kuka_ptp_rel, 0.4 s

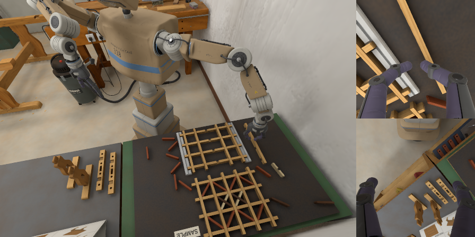R joints 131 -6 -110 89 -65 41 98, 345 -24 339, 0 0 -100, 0 100 0, 126, tips 0 -74 146, 0 74 147. L joints 58 102 -117 62 -37 24 -9, 10 769 80, -6 8 -99, -30 95 9, 14, tips 0 16 145, 0 -14 145. Torso joints 580. Base. Camera 609 697 881, -50 -36 -79, -54 84 -4

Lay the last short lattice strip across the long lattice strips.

R: PTP_REL {A1 0.00, A2 0.06, A3 0.01, A4 0.06, A5 0.01, A6 -0.03, A7 0.01}
L: PTP_REL {A1 5.00, A2 -4.23, A3 -14.74, A4 -6.96, A5 8.88, A6 4.58, A7 24.45}
L: GRIP(21.7)
